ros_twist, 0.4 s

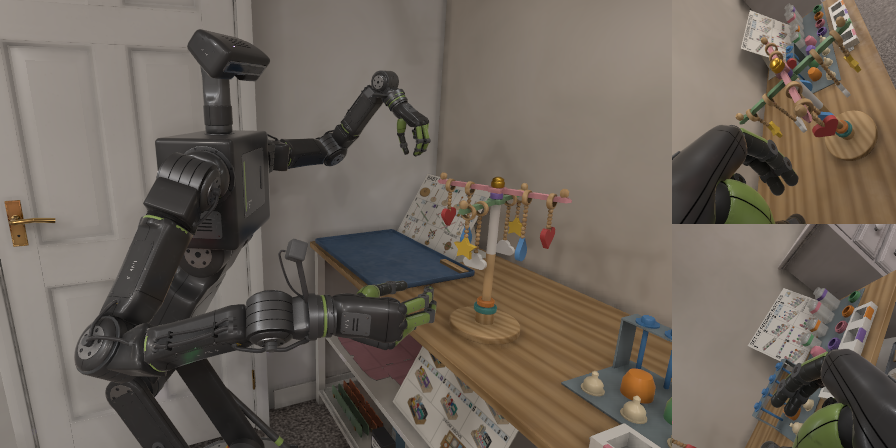R 461 -372 1100, 57 82 0, 82 -57 -8, 30, tips 15 24 125, 24 69 126, 6 69 125, -10 40 66, -22 39 59. L 480 319 1243, 7 6 -100, -79 62 -2, 24, tips 14 -28 124, 24 -66 125, 6 -66 125, -10 -40 66, -21 -39 60. Base. Camera 421 -1015 1383, -12 96 -27, 99 12 0

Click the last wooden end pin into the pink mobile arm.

finished: true
